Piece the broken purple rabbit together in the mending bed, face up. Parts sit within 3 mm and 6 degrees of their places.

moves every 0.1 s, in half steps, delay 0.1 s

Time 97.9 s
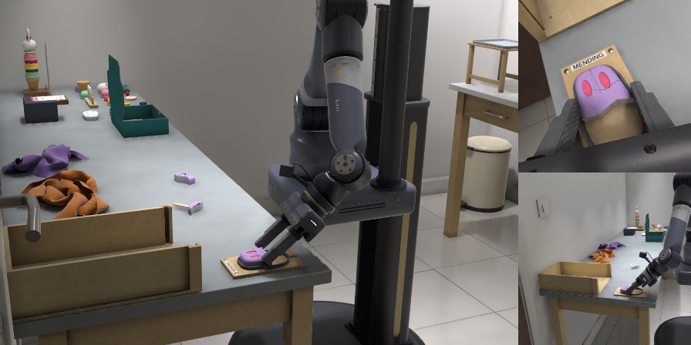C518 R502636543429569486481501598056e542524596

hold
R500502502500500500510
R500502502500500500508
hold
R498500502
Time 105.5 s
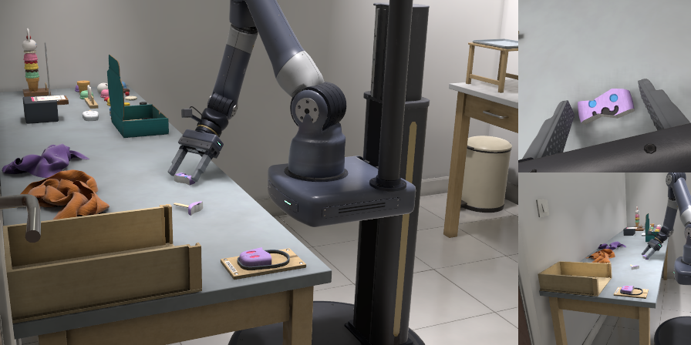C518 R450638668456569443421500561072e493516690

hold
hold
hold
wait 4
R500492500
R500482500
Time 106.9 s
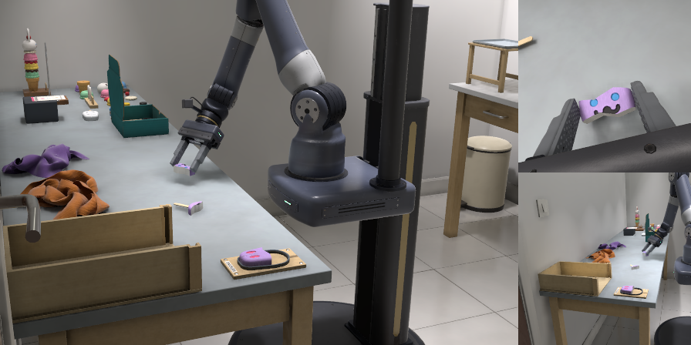C518 R451631666458571443416495555057e500510684

R535478441529430519500
R537486441529428519500
R537490443527426518500
R535492445525426516500
R533492447523426516500
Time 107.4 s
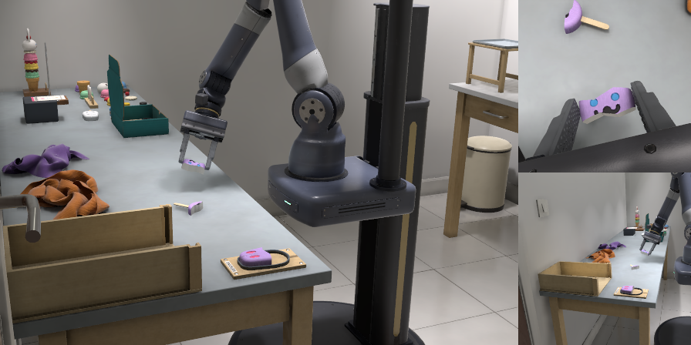C518 R461625650482581444405471490057e509503670

R533494449521426516500
R532496451519426518500
R530496452517426517500
R530496454517424515500
R528496454517426515500
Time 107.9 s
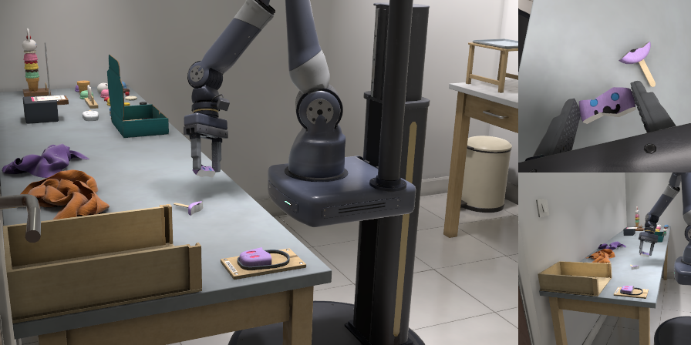C518 R469624635504590457443467425057e515501660

R526498454515424517500
R526498456515424517500
R524498456515424515500
R524498456515424515500
R522498456513424515500
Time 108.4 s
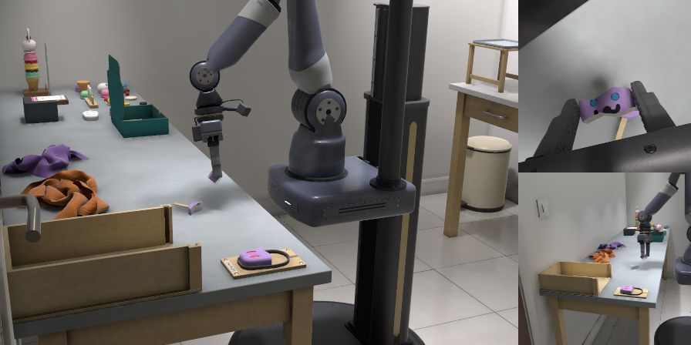C518 R476623624512597478506477403057e519500653

R522498454513426517500
R522498454513426515500
R520498454513424515500
R520500452513422515500
R520500450513424515500
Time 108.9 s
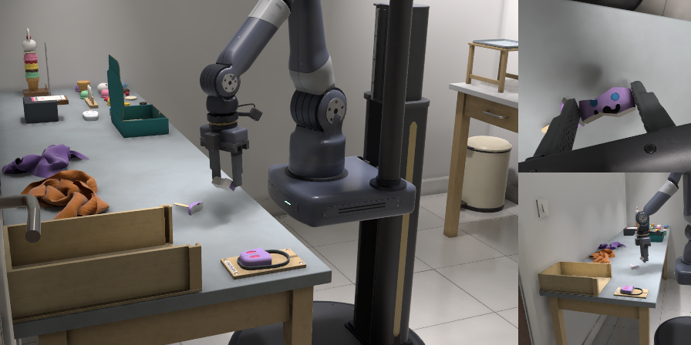C518 R483623609504600501577497437057e522501646

R519498447513424517500
R519498447515424517500
R519500445515424517500
R519500441515424517500
R521500440517426517500
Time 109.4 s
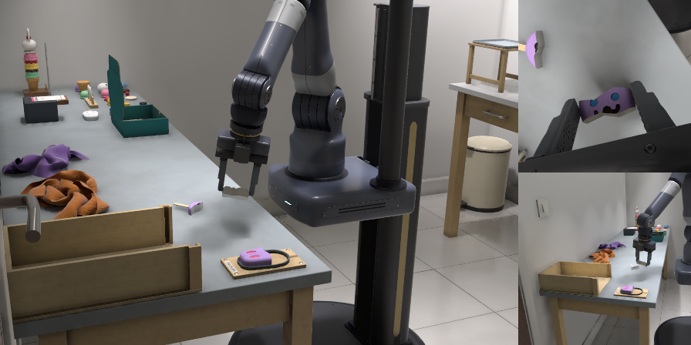C518 R488623594483598510598517505057e526502637

R521500438516426519500
R519500437516426521500
R522500434518426522500
R524502432518428522500
R524504428520428524500
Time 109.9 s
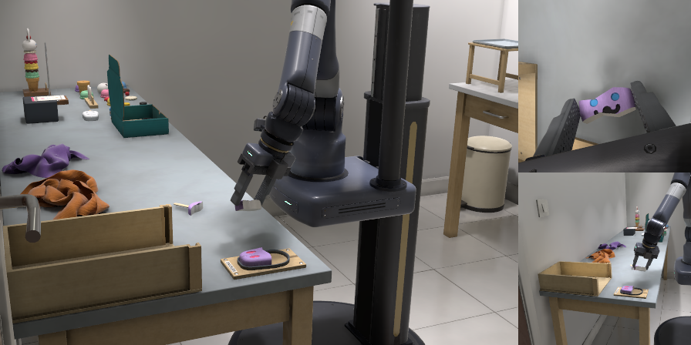C518 R494623578460591507570526566057e531505625

R524504426520430526500
R527506424520430528500
R529508424520432528500
R526510430520438526500
R523514440518448524500
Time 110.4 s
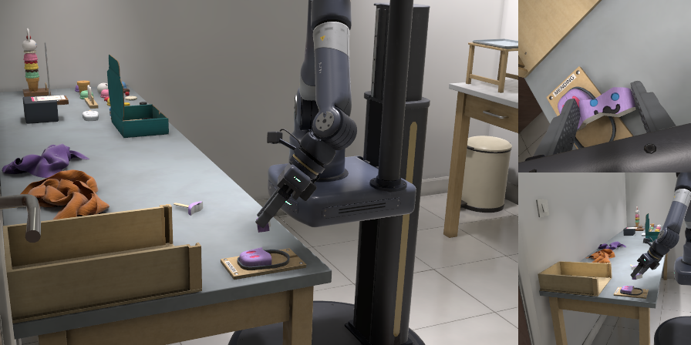C518 R502625554438577487499516599057e539511613

R518518457515462517500
R510520475513474513500
R503512488507486507500
hold
hold
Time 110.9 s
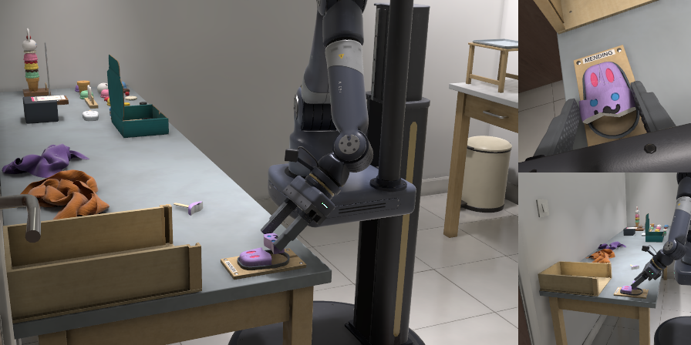C518 R506630544433570476466500594057e543517604

hold
hold
R500498504
hold
R498498504
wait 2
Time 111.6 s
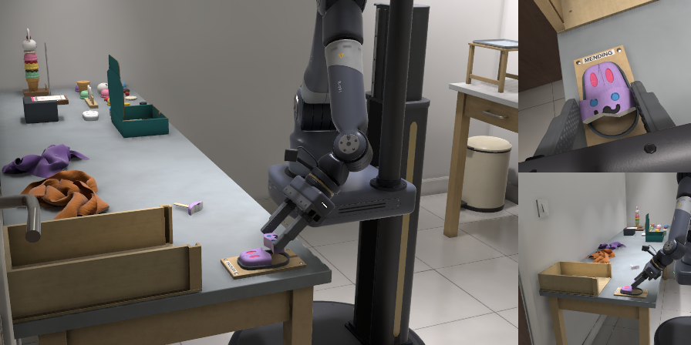C518 R506630544433570476466500594057e542517604

hold
R502506500
R504512502
R504514502
R500512502
R496512500
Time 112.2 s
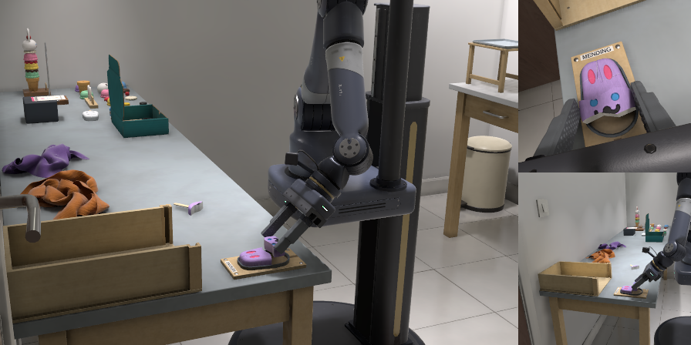C518 R506631544433570476466500594057e543518603

R494510499
R496510500
R498508500
R500508502
R500508502
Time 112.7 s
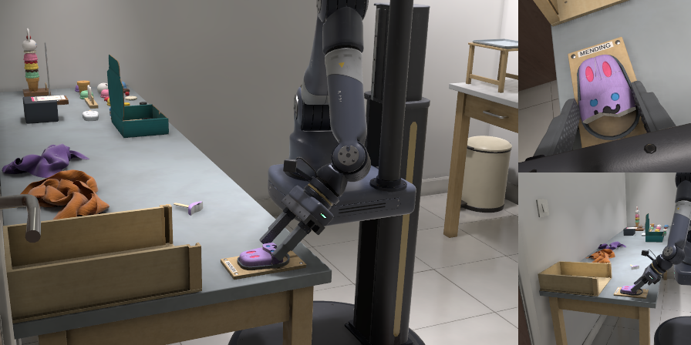C518 R506635544433570476466500594057e543520600

R500506502
R498504502
hold
hold
R500502502502500500510
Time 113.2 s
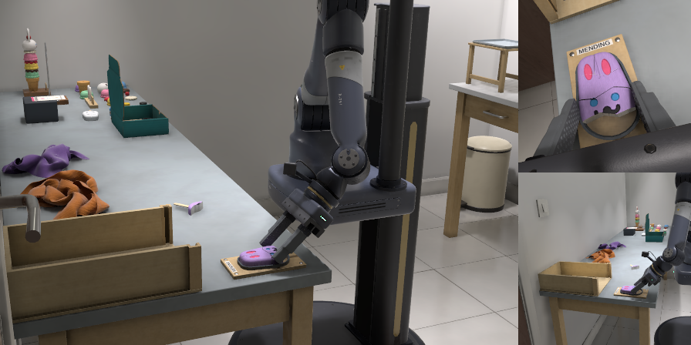C518 R506636544433570475466500594057e543521600

R500502502502500500508
hold
hold
R498500502
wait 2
R498492502
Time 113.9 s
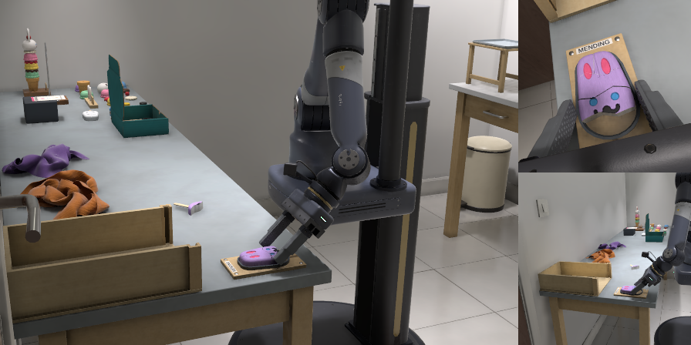C518 R506637544433570476465500594065e543521599

R498484502
R500474502
R500466502498504498460
R494458505485524493500
R487456509471546485500
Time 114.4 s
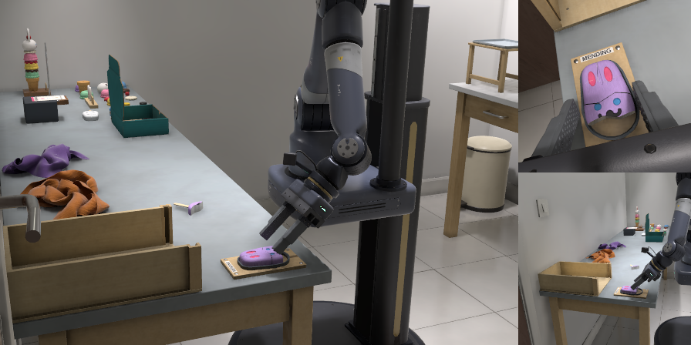C518 R505630544433571477469502595056e542518603

R481462512467560481500
R477468514468566479500
R474474518468568479500
R474478518470568479500
R472484518472570480500
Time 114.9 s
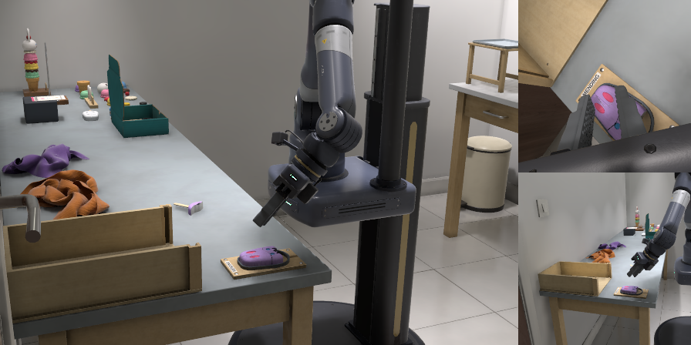C518 R500621548438578493529532590025e538513609

R472486518472572480500
R474486518474572480500
R476488518476572480500
R476490518478572480500
R475490516480572480500
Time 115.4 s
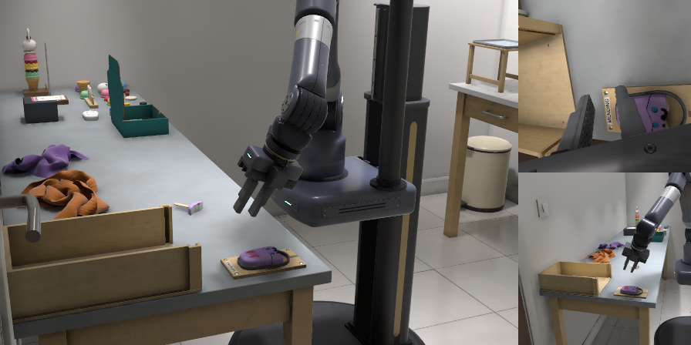C518 R493618552456589509584537540025e531512612

R475492516482572478500
R477492516484574479500
R477492514486574479500
R477492514486572477500
R477492514488572475500
